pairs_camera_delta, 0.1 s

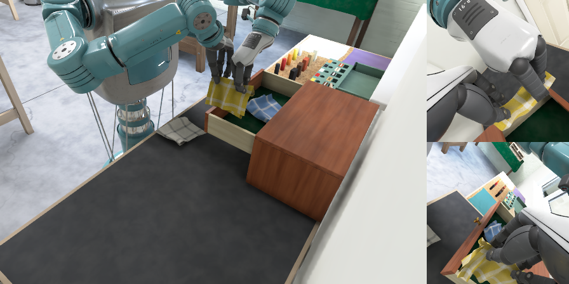R 17 -178 809, 1 78 63, 59 -52 62, 3, tips 14 34 126, 20 51 126, 5 54 126. L 73 -143 774, -2 76 64, 60 -50 62, 3, tips 15 -32 125, 23 -49 125, 4 -50 125. Base. Camera 687, 6 -74 -67

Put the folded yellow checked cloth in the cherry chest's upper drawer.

R: position x=+29 y=+3 z=+11 rotation rx=-0.1 ry=+0.3 rz=-0.3 grip=-3 thumb thumb_x=+3 thumb_y=+21 thumb_z=-7 index index_x=-1 index_y=-11 index_z=-4 middle middle_x=+0 middle_y=-7 middle_z=-3 | L: position x=+29 y=+4 z=+10 rotation rx=+0.1 ry=+0.1 rz=-0.1 grip=-3 thumb thumb_x=+1 thumb_y=-17 thumb_z=-5 index index_x=-3 index_y=+11 index_z=-4 middle middle_x=+0 middle_y=+5 middle_z=-2
